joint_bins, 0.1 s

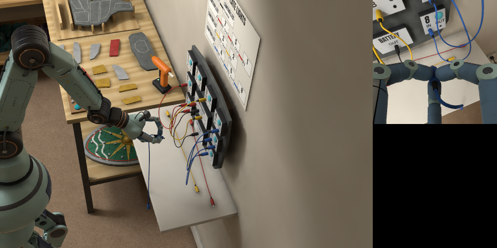R joints 1 11 139 23 -34 118, 508 -67 1060, 80 -24 -55, -55 -65 -52, 7, tips 0 -12 132, 9 4 131, -11 6 133. Torso joints 304. Base. Camera 168 -1186 2425, 24 63 -74, 95 -31 5

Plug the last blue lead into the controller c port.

129 146 121 117 97 152 9 128 128 128 128 128 128 128 128 128 128 128 128 128
